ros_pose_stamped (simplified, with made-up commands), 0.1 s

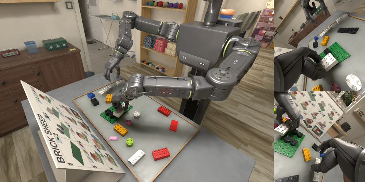R 539 -227 139, 0 0 -100, 100 0 0, 40, tips 13 13 104, 20 66 106, 5 65 105, -9 34 56, -18 33 50. L 605 -54 72, 0 0 -100, -31 95 0, 27, tips 13 -19 104, 20 -58 105, 5 -58 105, -9 -34 48, -18 -34 44. Base. Camera 864 376 535, -52 -62 -59, -77 63 1
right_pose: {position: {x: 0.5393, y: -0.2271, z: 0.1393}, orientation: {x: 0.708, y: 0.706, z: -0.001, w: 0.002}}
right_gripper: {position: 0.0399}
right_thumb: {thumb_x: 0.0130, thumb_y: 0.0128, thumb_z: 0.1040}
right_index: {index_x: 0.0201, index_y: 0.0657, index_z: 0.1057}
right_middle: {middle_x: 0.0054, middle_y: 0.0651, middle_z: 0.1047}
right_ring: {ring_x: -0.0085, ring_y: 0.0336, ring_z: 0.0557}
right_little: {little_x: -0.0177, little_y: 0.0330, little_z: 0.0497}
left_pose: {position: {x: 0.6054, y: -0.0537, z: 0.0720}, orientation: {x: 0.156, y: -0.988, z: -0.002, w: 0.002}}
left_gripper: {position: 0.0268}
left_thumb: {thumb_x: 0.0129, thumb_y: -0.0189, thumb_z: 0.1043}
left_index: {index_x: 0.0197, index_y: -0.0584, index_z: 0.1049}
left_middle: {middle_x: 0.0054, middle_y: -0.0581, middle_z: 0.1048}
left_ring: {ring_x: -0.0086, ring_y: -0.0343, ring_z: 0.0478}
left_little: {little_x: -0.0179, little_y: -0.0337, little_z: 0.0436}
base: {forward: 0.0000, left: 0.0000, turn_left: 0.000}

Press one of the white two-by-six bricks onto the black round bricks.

right_pose: {position: {x: 0.5393, y: -0.2273, z: 0.1393}, orientation: {x: 0.708, y: 0.706, z: -0.001, w: 0.002}}
right_thumb: {thumb_x: 0.0131, thumb_y: 0.0121, thumb_z: 0.1040}
right_ring: {ring_x: -0.0087, ring_y: 0.0337, ring_z: 0.0551}
right_little: {little_x: -0.0175, little_y: 0.0330, little_z: 0.0499}
left_pose: {position: {x: 0.6148, y: -0.0858, z: 0.0613}, orientation: {x: 0.110, y: -0.994, z: 0.001, w: 0.000}}
left_gripper: {position: 0.0121}
left_thumb: {thumb_x: 0.0139, thumb_y: -0.0348, thumb_z: 0.1004}
left_index: {index_x: 0.0190, index_y: -0.0513, index_z: 0.1032}
left_middle: {middle_x: 0.0050, middle_y: -0.0495, middle_z: 0.1020}
left_ring: {ring_x: -0.0083, ring_y: -0.0340, ring_z: 0.0483}
left_little: {little_x: -0.0175, little_y: -0.0337, little_z: 0.0435}
base: {forward: -0.0001, left: -0.0002, turn_left: 0.000}
